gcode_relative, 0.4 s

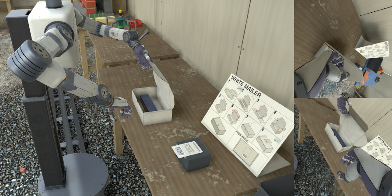R 297 -319 143, 8 6 -99, 77 63 10, 32, tips 15 23 124, 20 70 126, 4 70 126, -12 71 121, -28 73 109. L 512 27 245, 12 -99 -5, -47 -10 88, 27, tips 18 -25 125, 20 -67 126, 4 -67 125, -12 -68 122, -27 -69 109. Base. Camera 227 -1378 883, 16 84 -52, 98 -18 1

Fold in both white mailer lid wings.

T1 G91 G1 X0.0 Y0.0 Z0.0 A0.0 B0.0 C0.0 S32.2
T2 G91 G1 X-12.4 Y-2.1 Z-14.8 A3.2 B-21.1 C1.6 S10.3
T2 M100 (thumb) -2.2 -1.3 -1.0
